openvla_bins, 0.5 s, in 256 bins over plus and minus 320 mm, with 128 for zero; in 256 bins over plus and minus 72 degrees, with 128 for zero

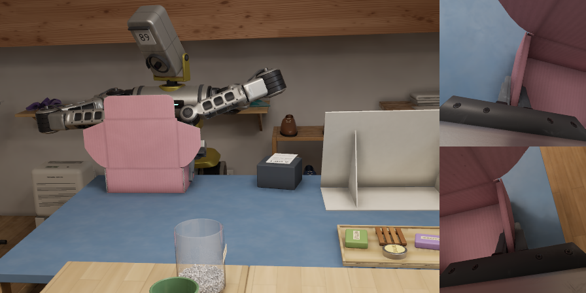R -341 101 1749, -3 97 -26, -99 1 13, 9. L -103 100 1717, -2 97 -26, -99 1 12, 10. Base. Camera 537, -4 -97 -24

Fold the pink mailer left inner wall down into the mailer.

131 126 134 128 125 126 0 132 124 136 127 125 128 0 128 128 128
